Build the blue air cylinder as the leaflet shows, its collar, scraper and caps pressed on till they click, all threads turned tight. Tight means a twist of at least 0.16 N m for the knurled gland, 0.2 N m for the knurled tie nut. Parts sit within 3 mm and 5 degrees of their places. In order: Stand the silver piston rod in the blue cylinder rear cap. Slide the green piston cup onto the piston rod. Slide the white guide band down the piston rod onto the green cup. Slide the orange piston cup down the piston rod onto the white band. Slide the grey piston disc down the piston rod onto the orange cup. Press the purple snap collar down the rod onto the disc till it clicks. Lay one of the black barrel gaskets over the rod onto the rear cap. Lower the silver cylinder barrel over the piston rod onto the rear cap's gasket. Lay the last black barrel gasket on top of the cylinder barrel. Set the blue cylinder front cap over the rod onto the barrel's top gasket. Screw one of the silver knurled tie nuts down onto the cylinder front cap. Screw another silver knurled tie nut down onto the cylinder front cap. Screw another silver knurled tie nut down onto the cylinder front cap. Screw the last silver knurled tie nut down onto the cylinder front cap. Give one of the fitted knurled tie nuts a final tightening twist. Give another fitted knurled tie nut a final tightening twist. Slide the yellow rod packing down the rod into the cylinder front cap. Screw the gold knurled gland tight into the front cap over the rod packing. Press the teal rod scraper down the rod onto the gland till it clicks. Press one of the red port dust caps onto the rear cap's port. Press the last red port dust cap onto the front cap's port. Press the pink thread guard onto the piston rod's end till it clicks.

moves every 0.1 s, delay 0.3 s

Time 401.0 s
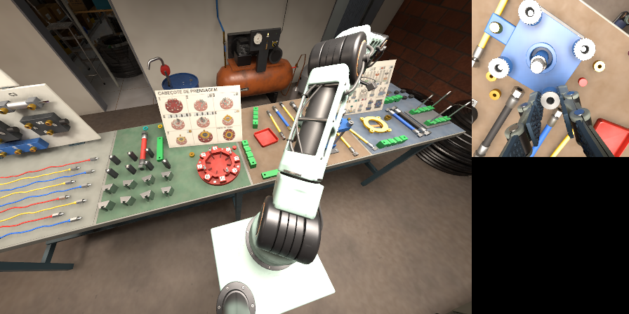C554 R613621403500600501436501423023e554539340

R500501500500559500500e491508508
R500501500500559500500
R500501500500560500500
R500501500500560501500
R500501500500558501500
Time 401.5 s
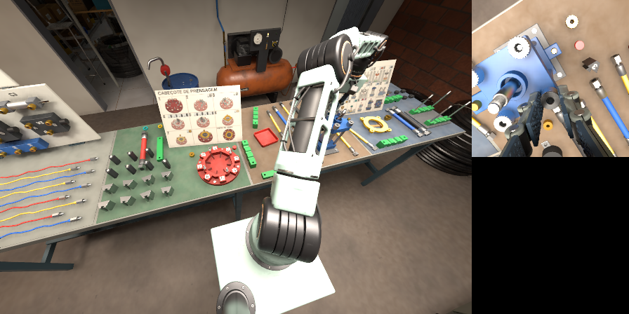C554 R613621403501600501402501520023e549542343

R500501500500559500500e493509507
R500501500500558500500
R500501500500559500500
R500501500500558500500
R500501500501559500500e495509507
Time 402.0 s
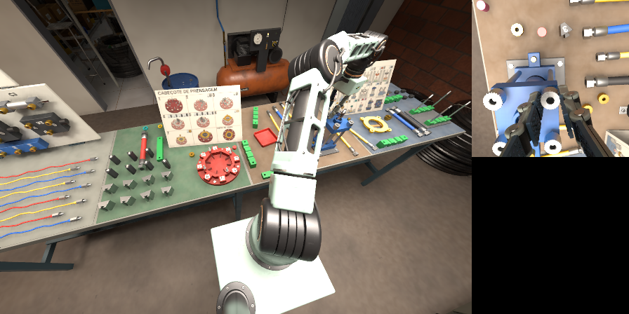C554 R613621403501600500474500597023e547546346

R500501500501559500500
R500501500500559500500
R501501500500559500500
R501501500500559500500
R501501500500558500500e495509504
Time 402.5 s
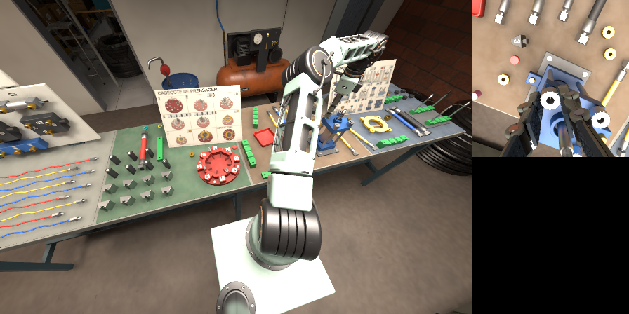C554 R613621403500600500574500568023e545550348

R501501500500559500500
R501501500500555500500
R501501500500535500500
R501501500500513500500
hold
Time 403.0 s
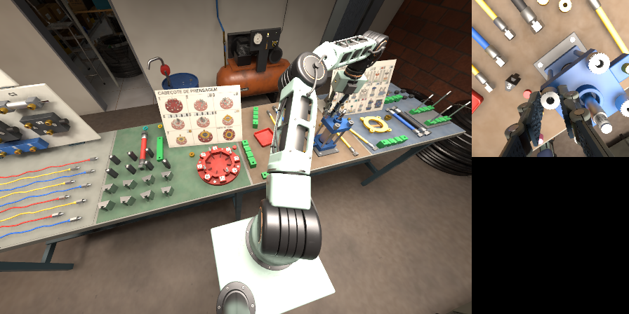C554 R613621403500600501595500468023e543553350

hold
R501501500500475500510
R501501500500450500507e500496497
R501501500500440500500
R500500500500441500500
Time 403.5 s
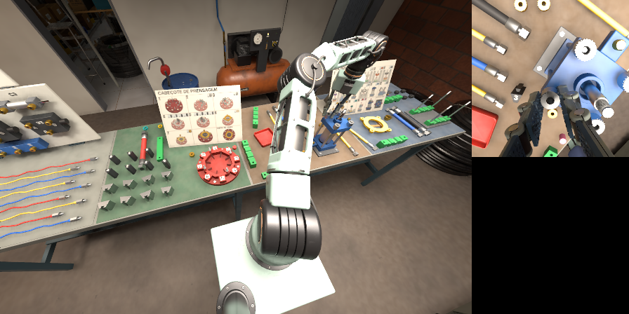C554 R613621403500600500595500469023e543553350

R499499500500441500500e501493497
R499499500500441500500
R500500501500441500500
R500500500500441500500
R500500500500441500500e503493495
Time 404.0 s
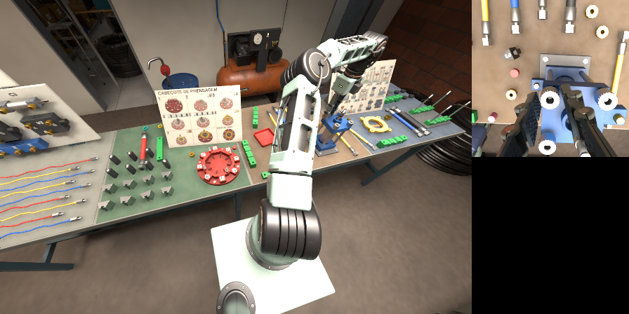C554 R613622403500600500569500573031e544550348

R500500500500441500500
R500500500500440500500
R500499500500440500500e503493495
R500500500500440500500
R500500500500440500500
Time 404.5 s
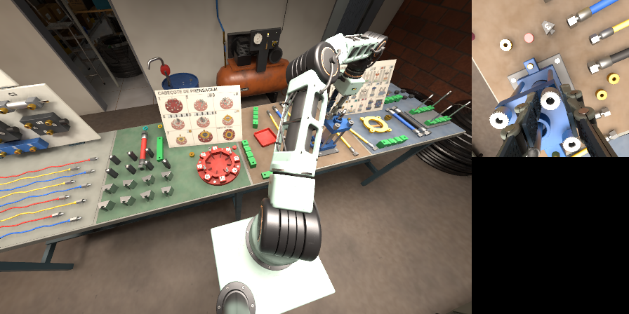C554 R613622403501600500466500594031e547545345

R500500500500440500500
R500500499500442500500e505495495
R500500500500441500500
R500500500500441500500
R501499500500440500500
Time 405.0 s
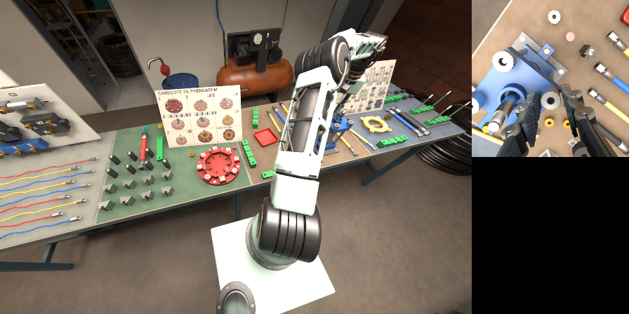C554 R613622403500600501401500511031e550542342

R500500500500441500500e505496495
R499500501500439499500
R499500500500440499500
R500500500500441500500
R501500500500449500484
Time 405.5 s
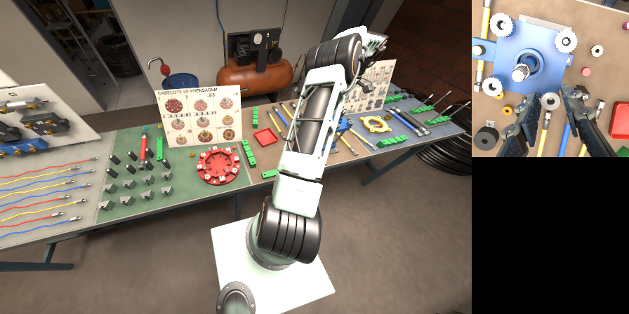C554 R613622403500600500446501416031e553539339

R501500500500489500500
R499500500500534500500e493503505
R499500500500556500500
R499500500500560500500
R499500500500560500500
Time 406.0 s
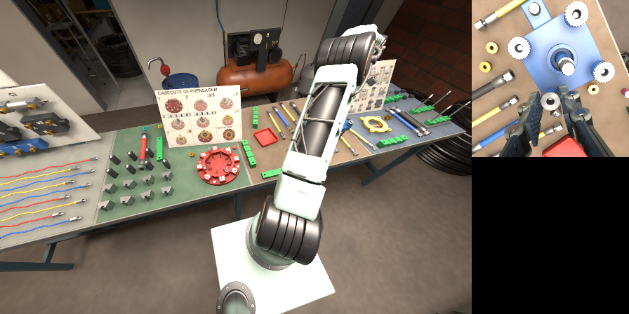C554 R613622403501600500484501401025e555538338

R499500500500560500500
R500500500500559500500e491507507
R500500500500559500500
R500500500500560500500
R500500500501560500500
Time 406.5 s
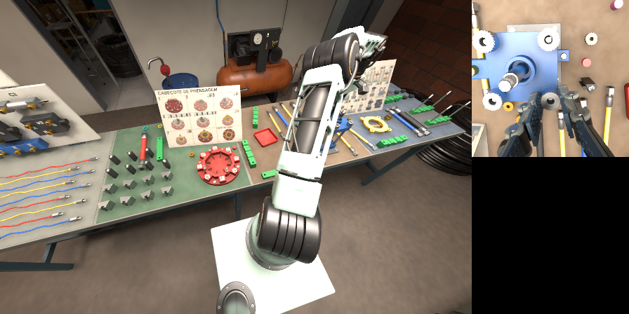C554 R613622403501600500404501471024e551541341

R500500500501559500500e493506506
R500500500500559500500
R500499500500558500500
R500499500500558500500e495508506
R501499500500560500500
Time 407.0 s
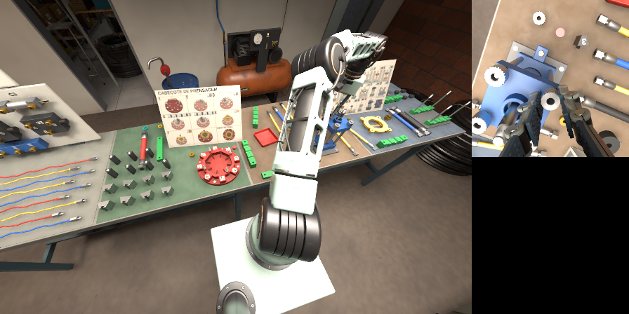C554 R613622403501600500433500574024e547544344

R501499500501560500500
R501499500501560500500
R501499500500560500500e495509505
R501499500500560500500
R501499500500560500500
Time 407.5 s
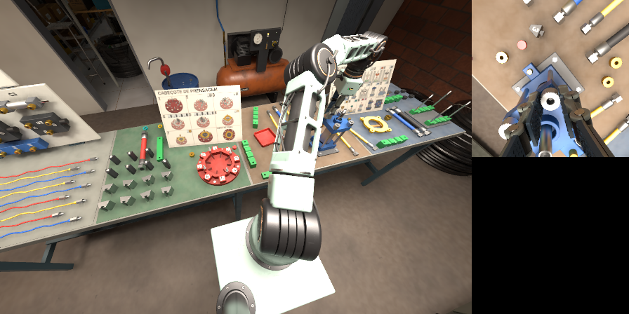C554 R613622403500600500535500594024e545548347

R501499499500560500500
R501499499500560500500e495509504
R501499499500560500500
R501499499500556500500
R501499499500536500500
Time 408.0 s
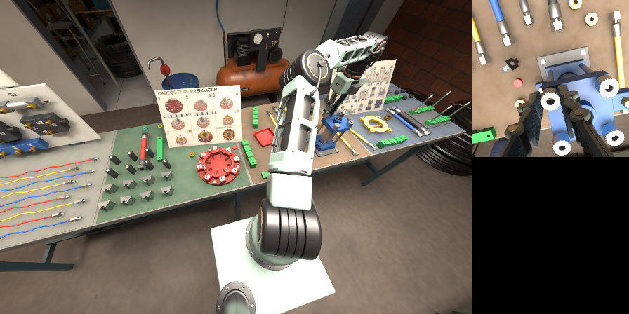C554 R613622403500600501600500509024e543552349

hold
R501499499500502500500
hold
R501499499500496500510
R501499499500475500506
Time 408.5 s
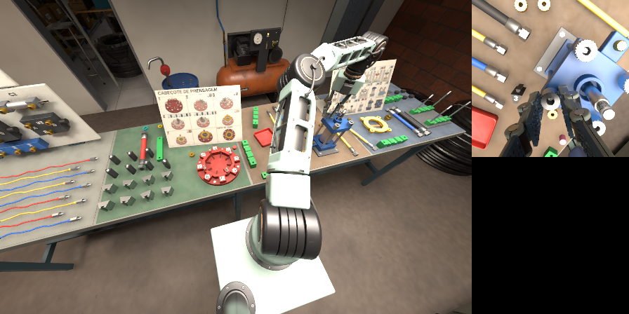C554 R613622403500600501590500457024e543554350

R500499499500452500500e501496498
R499500501500442500500
R499501501500440499500
R500500500500440499500
R500500499500440500500e503494496
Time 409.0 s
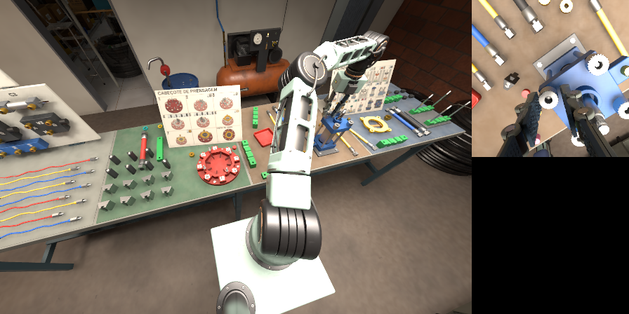C554 R613622403500600501599500513030e543552349

R500500500499440500500
R499500500499440500500
R499499500500441500500
R500500500500441500500e503493496
R500500500500440500500
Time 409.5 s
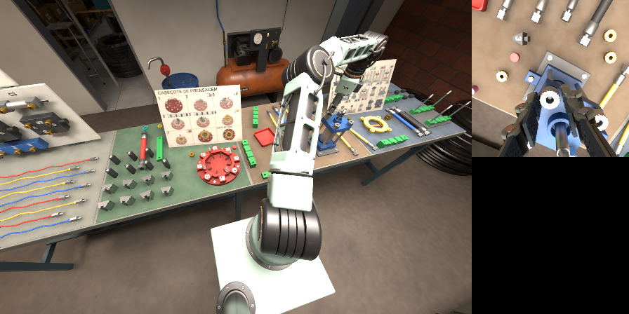C554 R613621403501600500531500595030e545548347

R499501500500440500500
R500500499500441500500e505494495
R501499500500441500500
R500500501500441500500
R500500500500441500500
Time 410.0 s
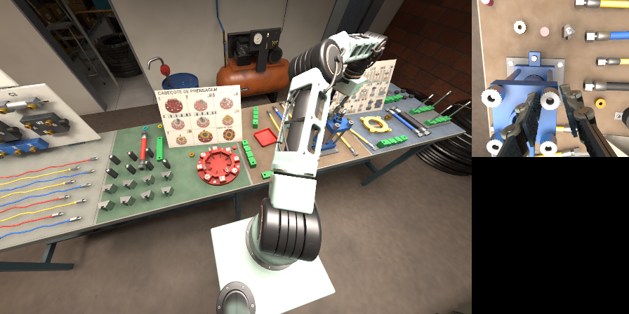C554 R613622403500600501428500570030e548544344

R500500499500441500500e505494495
R500500500500441499500
R500500500500440499500
R500500500500441500500
R500500500500441500500
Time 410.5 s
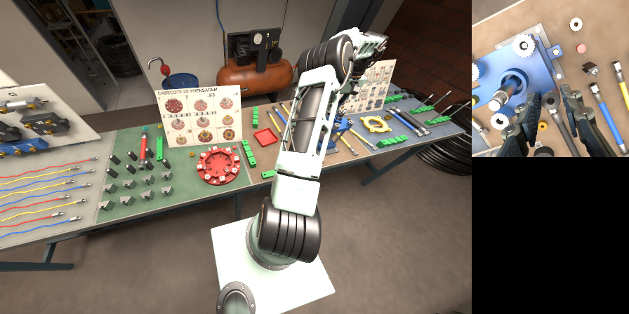C554 R613622403501600501406501467030e551540341

R500499501500441500500e506497495
R500499500500441500500
R500500500500449500484
R500500500500489500500
R500500500500534500500
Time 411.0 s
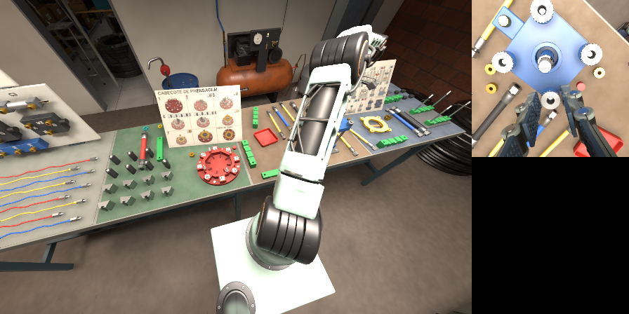C554 R613622403500600501487501401030e556538338

R499500500500556500500
R499500500500560500500e489505508
R499500500500561500500
R499500500500560500500
R500500500500559500500
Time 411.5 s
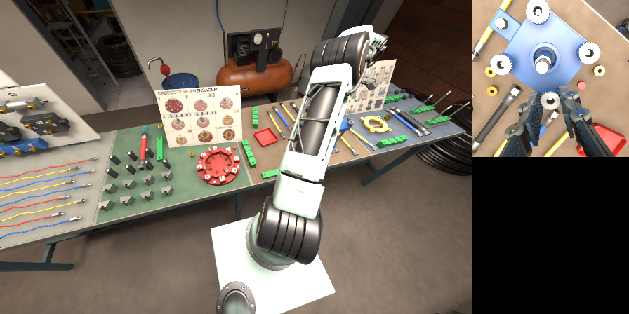C554 R613622403500600501443501418024e553539339

R500500500500560500500
R500500500500560500500e492509508
R500500500500561500500
R500500500500560500500
R500500500500559501500
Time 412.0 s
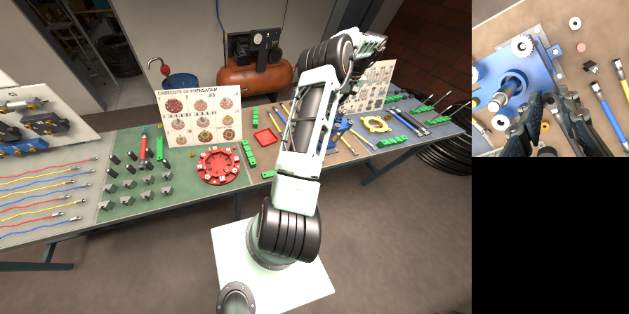C554 R613622403501600501401501515024e549542343

R500500500500559500500
R500500500500559500500e494508506
R501500500501559500500
R501500500501560500500
R501500500501560500500e495508505
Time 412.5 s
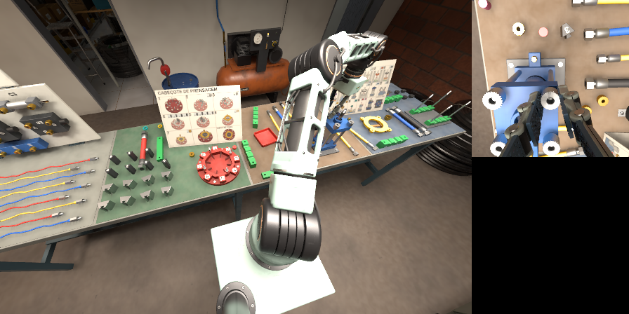C554 R613622403501600500469500595024e546546346

R501500500501560500500
R501500500500561500500
R501500500500559500500
R501500500500559500500e495508504
R501499499500560500500
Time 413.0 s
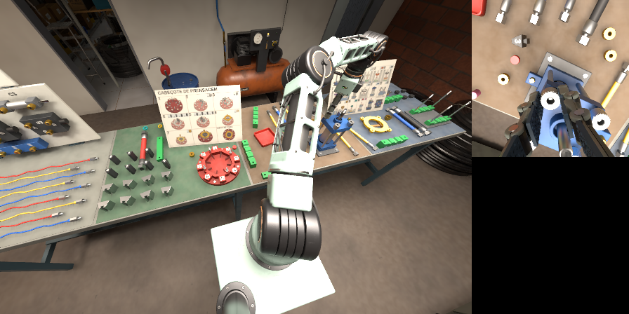C554 R613622403500600500573500569024e545550348

R501499499500560500500
R501499499500557500500e497508504
R501499499500536500500
R501499499500512500500
hold
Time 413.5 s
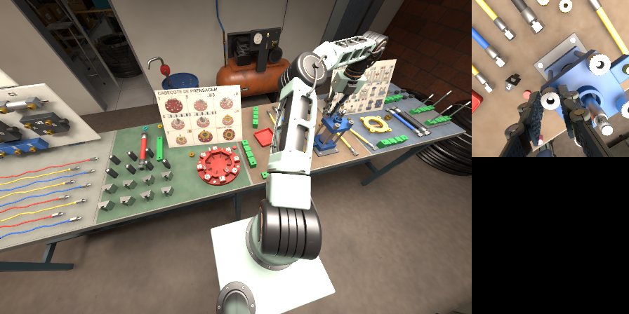C554 R613622403500600501594500467024e543554350

hold
R501499499500475500510
R501499499500450500506
R500500500500441500500
R499500501500441500500e501494496
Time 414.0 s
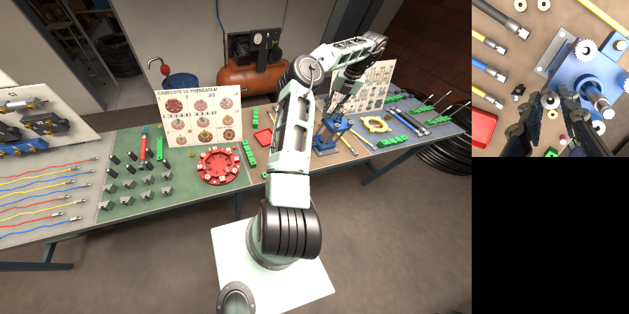C554 R613622403500600501596500470027e543554350

R499500501500440500500
R499500500500441500500
R500500500500441500500e503493496
R500500500500440500500
R500500500500440500500
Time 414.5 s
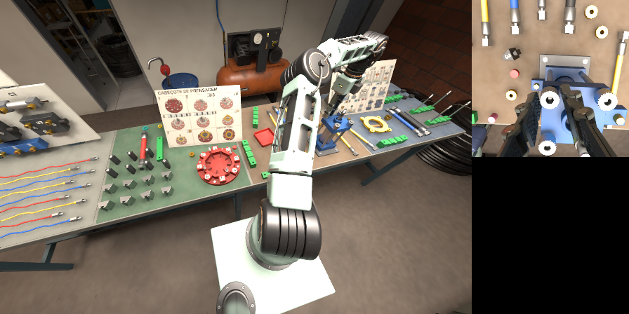C554 R613622403500600501569499572030e544549348

R500500500500440500500e502494495
R499500500500441500500
R499500500500441500500
R500500500500440500500
R500500499500440499500e503492495
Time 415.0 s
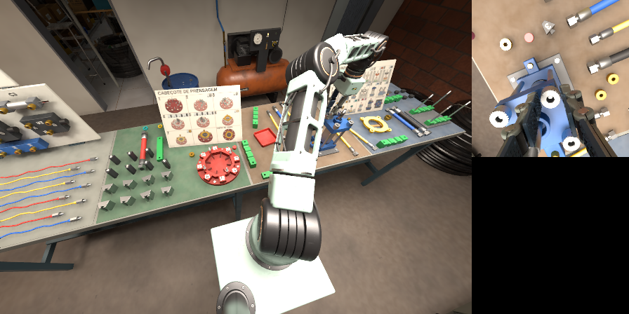C554 R613622403500600501466500594030e547546346

R500500500500441499500
R500499500500440500500
R501500500500440500500e507495495
R500500500500440500500
R499500500500441500500
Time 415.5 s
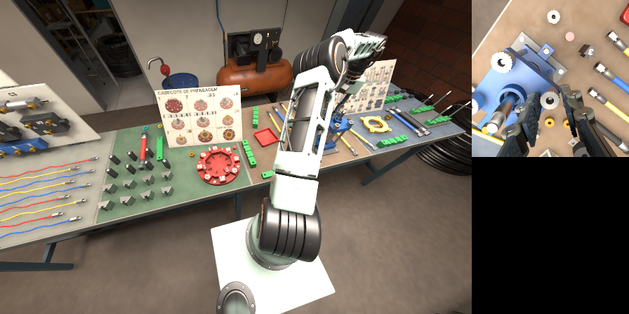C554 R613622403501600501401500511030e550542342

R500499500500441500500
R501500500500441499500e506496495
R500500501500440499500
R500500500500441500500
R500500500500449500484
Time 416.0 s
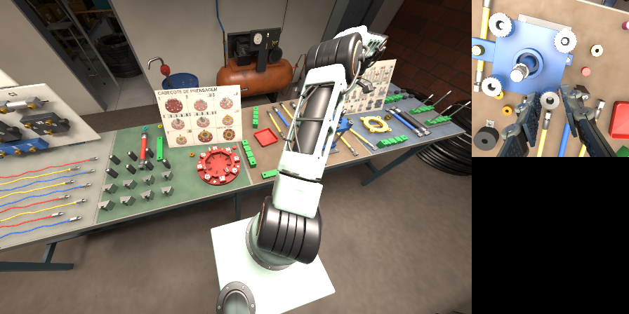C554 R613621403500600501446501416030e553539339

R500500499500489500500
R499500500500534500500e493502505
R500500500500556500500
R500500500500560500500
R500500500500560500500
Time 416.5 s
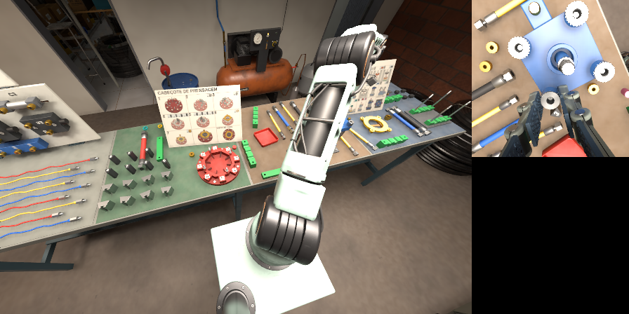C554 R613622403500600501484501401024e555538338

R500499500500559500500e491506507
R500499500500559500500
R500499500500559500500
R500499500500561500500
R500499500500559500500e493508507
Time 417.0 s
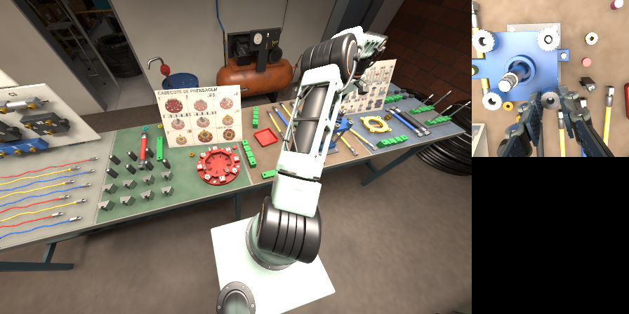C554 R613622403501600501404501471024e551541341

R500499500500559500500
R500499500500559500500
R500499500500559500500
R500499500501559500500e495508507
R500499500501559500500
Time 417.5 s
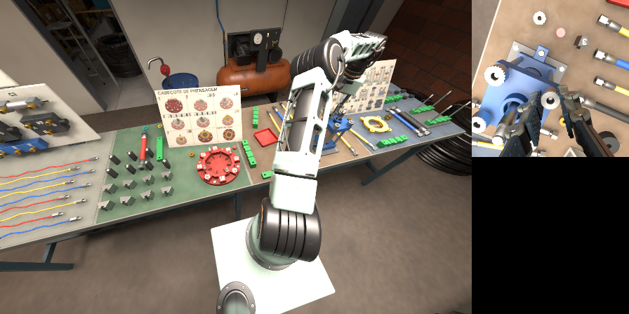C554 R613622403501600500432500574024e547544344

R500499500501560500500
R501499500501560500500
R501499500501560500500e496508505
R501499500501559500500
R501499500500560500500
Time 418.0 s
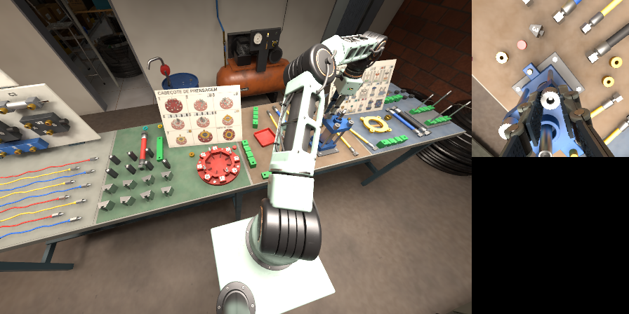C554 R613622403500600500536500593024e545548347

R501499500500559500500
R501499500500560500500e495508504
R501499500500559500500
R501499499500556500500
R501499499500536500500
